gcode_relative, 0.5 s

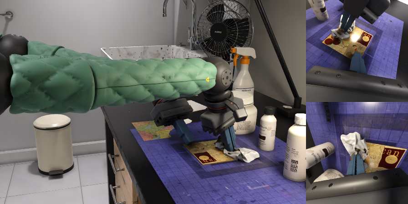R 1155 -115 782, 32 9 -94, -89 -31 -34, 2. L 1066 -43 780, 28 -72 -64, -93 -36 0, 0. Camera 744 -850 1144, 25 93 -28, 96 -27 -1

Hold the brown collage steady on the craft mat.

T1 G91 G1 X-10.3 Y6.2 Z-0.8 A-0.1 B0.1 C0.4 S0.0
T2 G91 G1 X0.4 Y0.7 Z-0.1
